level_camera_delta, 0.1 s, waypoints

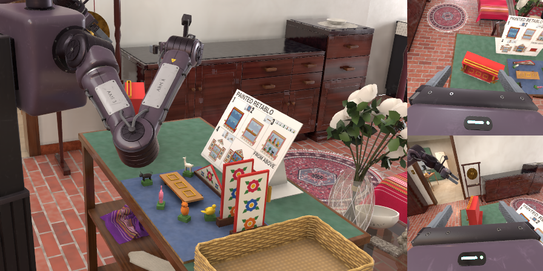R -84 327 1526, -29 17 94, 96 2 29, 110. L -362 383 1917, 62 74 27, 43 -3 -90, 110. Base. Camera 825, 2 37 93, 100 -4 0

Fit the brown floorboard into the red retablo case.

R500500499500500500500 L517523507498497501500 B500500500
